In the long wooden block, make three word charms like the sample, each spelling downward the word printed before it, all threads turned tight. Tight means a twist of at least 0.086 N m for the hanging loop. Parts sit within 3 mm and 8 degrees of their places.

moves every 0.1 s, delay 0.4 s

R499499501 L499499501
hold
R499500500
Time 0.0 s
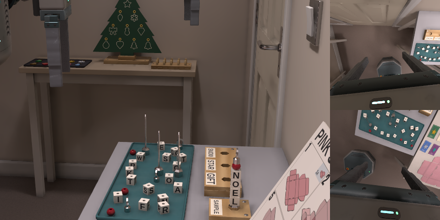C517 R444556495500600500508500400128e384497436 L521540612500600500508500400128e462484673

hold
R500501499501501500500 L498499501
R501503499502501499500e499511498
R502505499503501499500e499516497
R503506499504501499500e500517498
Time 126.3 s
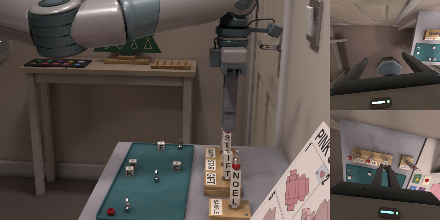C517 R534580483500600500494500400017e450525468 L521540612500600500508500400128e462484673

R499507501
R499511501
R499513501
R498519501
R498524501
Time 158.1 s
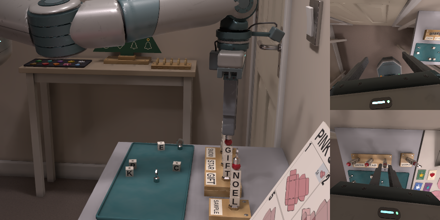C517 R534582482500600500483500401024e450525468 L520540612500600500508500400128e462484673

R498498501500500500476
hold
hold
hold
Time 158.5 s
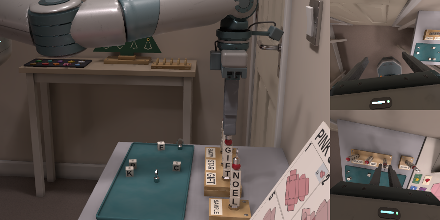C517 R534582482500600500493500400024e450525468 L521540612500600500508500400128e462484673

R499499501500505500500
R499499501500524500500
R499499501500545500500
R499499501500561500500
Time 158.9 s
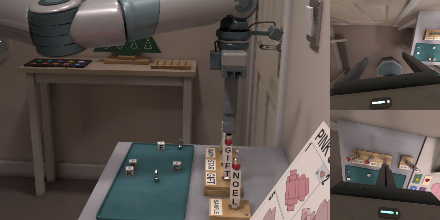C517 R534582482500600500493500400003e450525468 L521540612500600500508500400128e462484673

R499499501500567499500
R498498501500568499500
R498498501500569499500
R499498501500569500500
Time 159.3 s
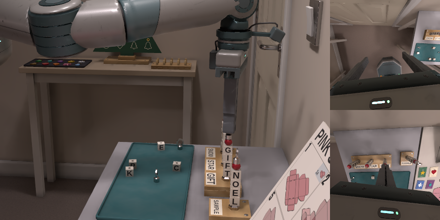C517 R534582482500600500464500407003e450525469 L520540612500600500508500400128e462484673

R499498501500569500500
R499498501500569500500
R499498501500569499500
R499498501500569499500
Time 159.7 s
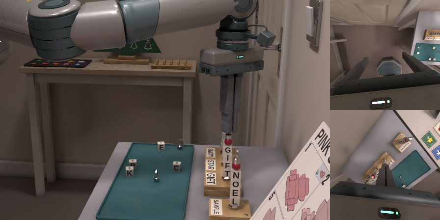C517 R534582482500600500409500459003e450526468 L521540612500600500508500400128e462484673

R499498501500569500500
R499498501500569500500e504508506
R499498501500569500500
R498499501499569500500
